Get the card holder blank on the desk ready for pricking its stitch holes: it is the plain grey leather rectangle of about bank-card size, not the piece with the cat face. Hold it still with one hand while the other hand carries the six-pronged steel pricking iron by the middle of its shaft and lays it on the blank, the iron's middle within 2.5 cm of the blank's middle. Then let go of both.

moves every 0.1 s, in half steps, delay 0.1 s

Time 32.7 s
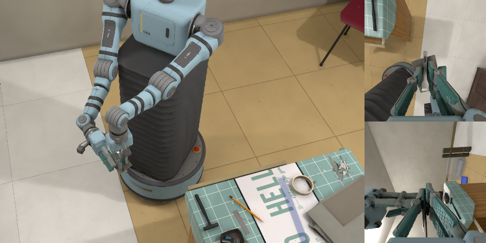C551 R459850474555498416505600502002e443830577 L467844475503600492411500455014e502796527

L501464503
L502476501
hold
hold
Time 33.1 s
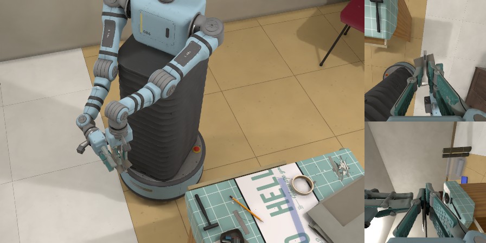C551 R459850474555498416506600502002e443830577 L467837475503600492411499455014e501794526

hold
hold
L504484489492492502515
L511470476484482507500
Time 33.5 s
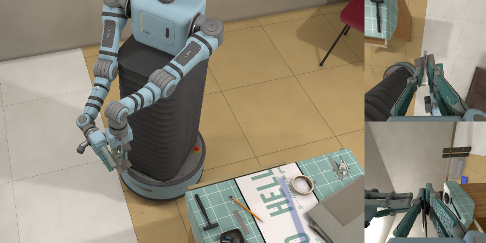C551 R458851474555498416505600502002e443830577 L467837475503600491411499454014e501793526

L516472468479476509500
L519480460473470510500
L521486452465466512500
L523490449461462515500
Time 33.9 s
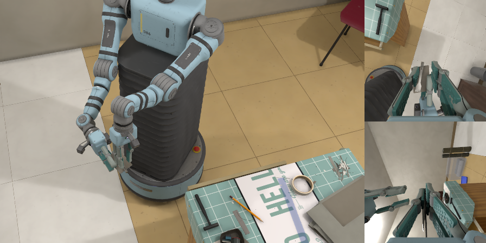C551 R459850474555498416505600502002e442830577 L471832467499597474422483439029e503799527

L526494451458460517500
L527498453457460519500
L529504457456460523500
L532508461459460527500
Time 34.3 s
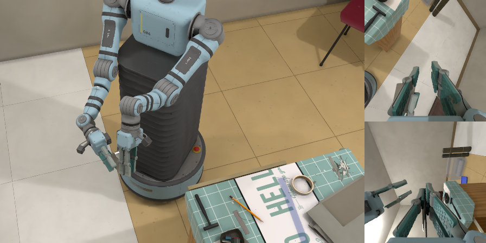C551 R458850474555498416505600502002e442830577 L476831457498584446447454429029e505810531

L532510465460464530500
L532510468459466532500
L537512473458468536500
L539512476458472536500
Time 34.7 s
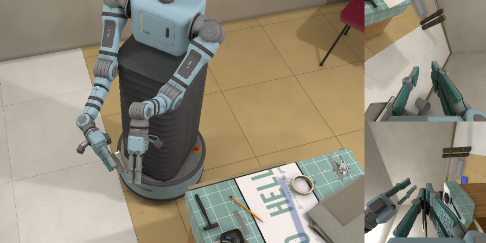C551 R459850474555498416505600502002e442830577 L483833449498565424479425437029e509824538

L540512484456480537500
L541510489453488537500
L541510496450498534500
L538510506449508528500
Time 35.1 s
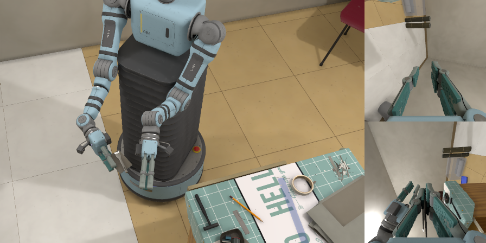C551 R458850474555498416506600502002e442830577 L492835446494536407510407464029e518837547

L530512520451522518500
L520516533451532504500
L512522544455540495500
L505528556459546488500
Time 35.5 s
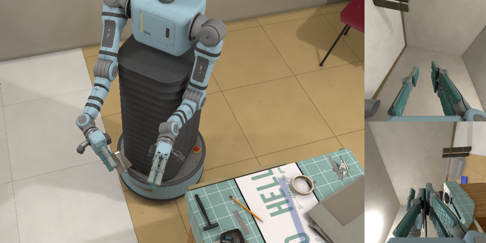C551 R459850474555498416505600502002e442830577 L498838450476501403516401495029e535847558

L500534567463550483500
L495538576468552484500
L485542586476556489500
L477538588485556494500
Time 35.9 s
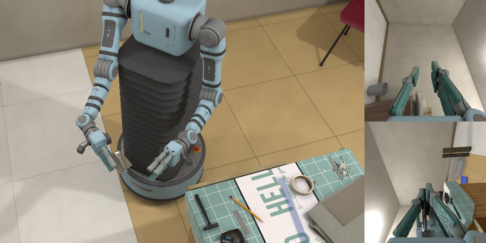C551 R459850474555498416505600502002e442830577 L497845466442482421508402517029e554850565

L464526578499554495500
L450516566509550492500
L447512543515536490500
L450508522518524489500
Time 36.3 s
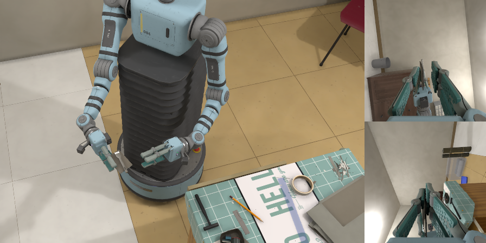C551 R459850474555498416505600502002e443830577 L489850481418485445509401513029e560849567

L452506503515514490500
L452504491509510492500
L459502488507506495500
L469502489
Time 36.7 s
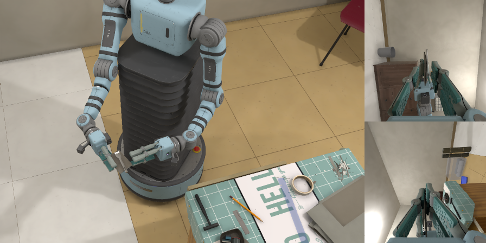C551 R459850474554498416505600502002e443830577 L479851481412494453505400503029e555850564

L475500490502502497500
L478500490
hold
L497500498
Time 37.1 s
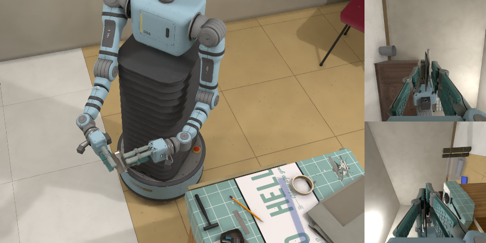C551 R459850474555498416505600502002e443830577 L473851479412496453503400502029e549849561

hold
hold
L498498499
L499496497
L498496499
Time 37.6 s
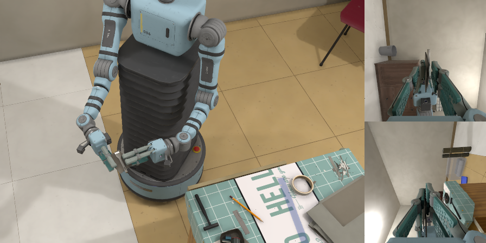C551 R459850474555498416505600502002e443830577 L473851479412497453503400502029e549849560

hold
L500500500
hold
L500500500500500500471
hold
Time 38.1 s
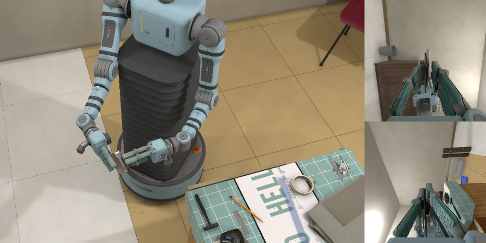C551 R459850474555498416505600502002e443830577 L473850478412497453503400502029e548849560

hold
hold
hold
hold
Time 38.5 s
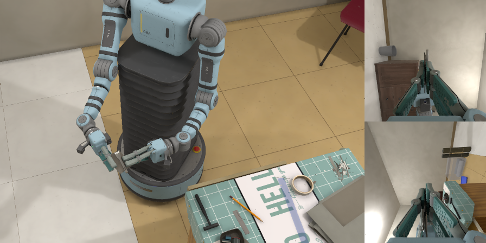C551 R459851474555499416505600502002e443830577 L473850478412497453503400502002e548849560

hold
hold
R500498500500500500522
hold
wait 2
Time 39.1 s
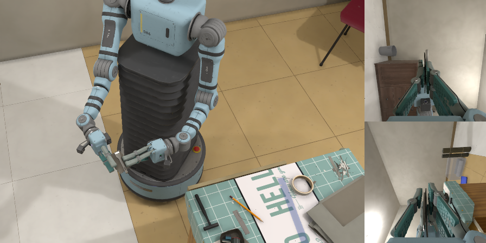C551 R459850474555499416505600502022e443830577 L473850478412497453503400502002e548849560

hold
hold
R494500510
R483500525
R473502542
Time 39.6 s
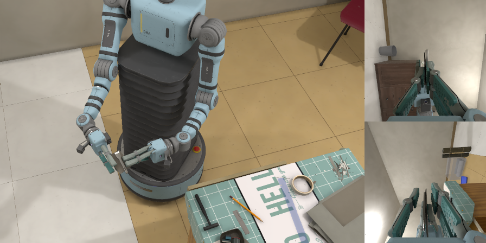C551 R458850475555499416505600502028e443831578 L473850478412497453503400502002e548849560

R465502556
R460500565 L502500501
R457500567 L506500501501498503500
R463500560 L513502501
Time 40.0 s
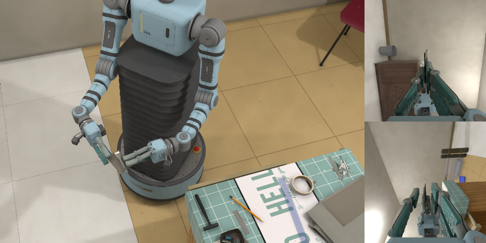C551 R451851486554500416505600502028e442840589 L473850478412497454503400502002e549849560

R471502546 L520504502498496503500
R483500529 L527506502500496504500
R493500512 L531508502500496504500
L534510501501496503500
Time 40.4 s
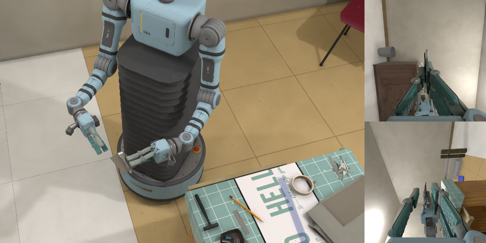C551 R444851496554499416505600502028e439844598 L477851479413494451506400502002e552849562

L537510500499494502500
L538510501499494502500
L539510504499494502500
L537510503500494500500
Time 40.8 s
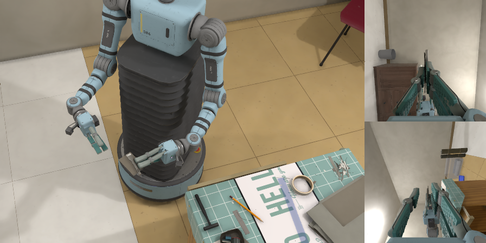C551 R444851496555499416505600502028e439844598 L485854479415493448507400502002e558849564

L538508501500494500500
L538508501
L537510503499496502500
L538510501499494502500
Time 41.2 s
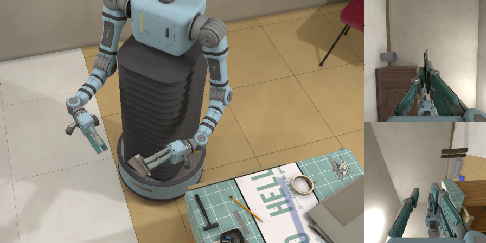C551 R444851496555499416505600502028e439844598 L494856480416493445506400502002e565848566

L538510501500492500500
L538510501500494500500
L537508503499494502500
L536508502
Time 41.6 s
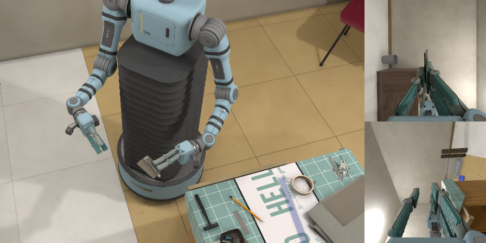C551 R444851496555499416505600502028e439844598 L502858480419493442507400502002e571847568

L530508501500496500500
L524506502500496500500
L518504501500496500500
L511504502
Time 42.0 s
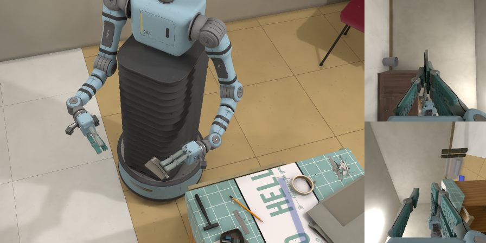C551 R444851496555499416505600502028e439844598 L509860480421493440507400503002e575845569

L504502500
hold
hold
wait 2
L506500501500498500500
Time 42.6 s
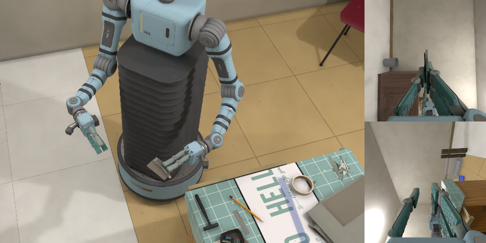C551 R444851496555499416505600502028e439844598 L511860480421493439507400503002e576845569

L511502502
L515504502500496500500
L521506503500494500500
L529508503499492502500
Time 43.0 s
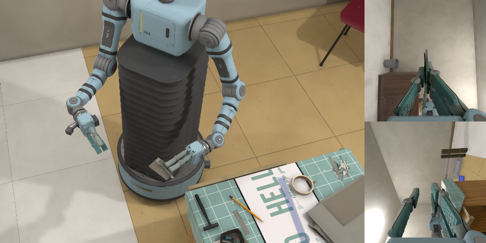C551 R444851496555499416505600502028e439844598 L513861481423493437506400503002e577845570

L534508501499492502500
L540510502500490500500
L545512503500488500500
L545510503500488500500
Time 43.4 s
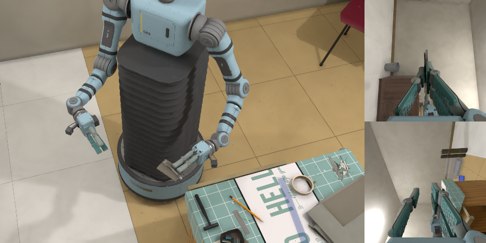C551 R444851496555499416505600502028e439844598 L522863481427493432506400503002e581843572

L545512503500488500500
L545512503497488501500
L545512503497486501500
L545512503500486500500
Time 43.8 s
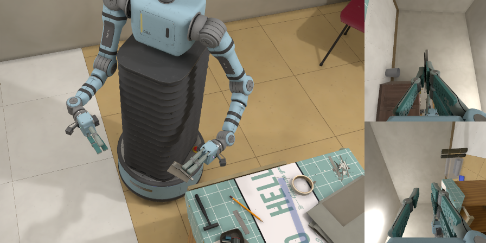C551 R444851496555499416505600502028e439844598 L531866482433493426506400504002e585841574

L545512503500488500500
L545510503500488500500
L546512504500486500500
L546512504499486502500
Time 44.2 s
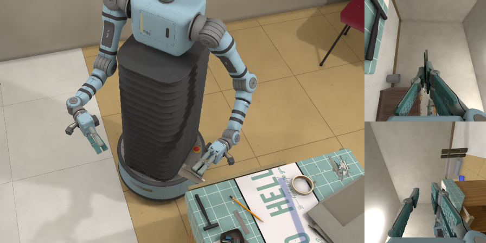C551 R444851496555499416505600502028e439844598 L541868482440494421505400504002e589839576

L545512503499486502500
L545512503500486500500
L546512504500486500500
L545512503500484500500
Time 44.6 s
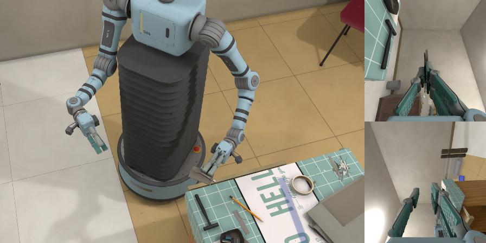C551 R444851496555499416505600502028e439844598 L552871483447494415505400505002e591838578

L546512501500484500500
L547514502500484500500
L545512503499484502500
L545512503499484502500
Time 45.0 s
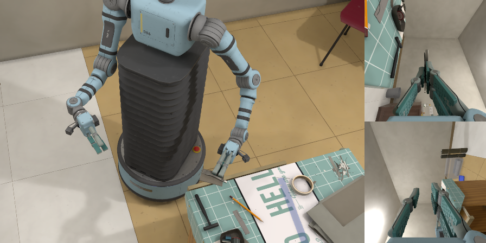C551 R444851496555499416505600502028e439844598 L562874484457494410505400505002e592837579

L545512503498484499500
L546514504500482500500
L546514504500482500500
L546512504500482500500
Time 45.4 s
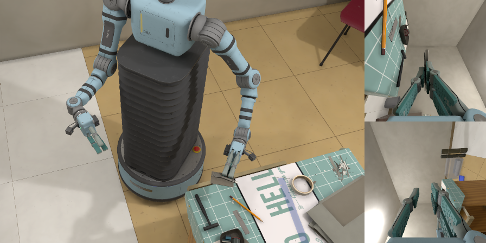C551 R444851496555499416505600502028e439844598 L572876484468493406504400506002e592837580

L545512503499484502500
L546514501500484500500
L547512502500482500500
L547512502502482501500
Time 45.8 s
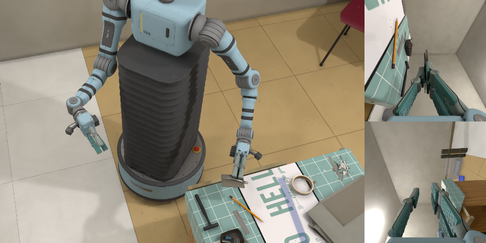C551 R444851496555499416505600502028e439844598 L582879485478493403503400506002e592837580

L546512501502482501500
L547512502503480499500
L547512502504480500500
L546512501504480500500
